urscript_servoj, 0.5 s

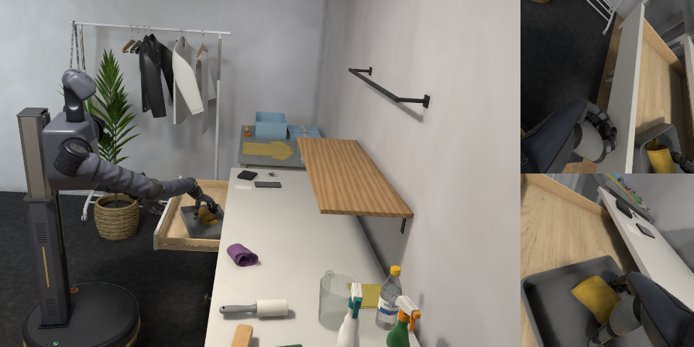R joints 61 -8 -89 49 45 -43 32, 593 145 41, 0 0 -100, 78 62 1, 96, tips 15 -9 124, 21 103 125, 4 103 126, -13 104 122, -27 101 104. L joints -33 14 -1 117 -12 -37 151, 401 264 29, 89 -36 -29, -7 -72 69, 17, tips 15 -31 123, 21 -62 124, 3 -64 124, -13 -62 122, -27 -63 110. Torso joints 652. Base. Camera 442 -1902 1042, 19 92 -35, 98 -18 6
servoj([1.0636, -0.1399, -1.5509, 0.8473, 0.7796, -0.7442, 0.5516]) # right
rq_move(0) # right
set_thumb([0.015, -0.009, 0.124]) # right
set_index([0.021, 0.103, 0.125]) # right
set_middle([0.004, 0.103, 0.126]) # right
set_ring([-0.013, 0.104, 0.122]) # right
set_little([-0.027, 0.101, 0.104]) # right
servoj([-0.5811, 0.2358, -0.0194, 2.0423, -0.2029, -0.6375, 2.6310]) # left
rq_move(211) # left
set_thumb([0.015, -0.031, 0.123]) # left
set_index([0.021, -0.062, 0.124]) # left
set_middle([0.003, -0.064, 0.124]) # left
set_ring([-0.013, -0.062, 0.122]) # left
set_little([-0.027, -0.063, 0.110]) # left
set_torso([0.652])
set_base([0.000, 0.000, 0.0000])

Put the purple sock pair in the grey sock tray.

servoj([1.1050, -0.1001, -1.5273, 0.9624, 0.7665, -0.8248, 0.5912]) # right
set_thumb([0.015, -0.010, 0.124]) # right
set_little([-0.028, 0.103, 0.104]) # right
servoj([-0.5823, 0.2456, -0.0165, 2.0389, -0.1937, -0.6366, 2.6310]) # left
rq_move(251) # left
set_thumb([0.019, -0.064, 0.109]) # left
set_index([0.020, -0.047, 0.120]) # left
set_middle([0.004, -0.049, 0.116]) # left
set_base([0.000, 0.000, -0.0002])
